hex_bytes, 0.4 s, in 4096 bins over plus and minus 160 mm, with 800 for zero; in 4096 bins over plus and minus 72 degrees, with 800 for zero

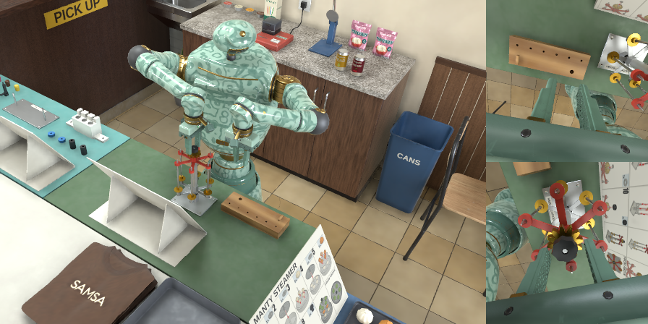R -118 1081 1391, -1 100 1, -51 0 -86, 46. L 56 1062 1303, 1 100 -1, -84 2 54, 28. Base. Camera 1356, 4 63 77, 100 -6 0

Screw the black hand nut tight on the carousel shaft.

72979052D80080080095C800800800800800800BEC800800800
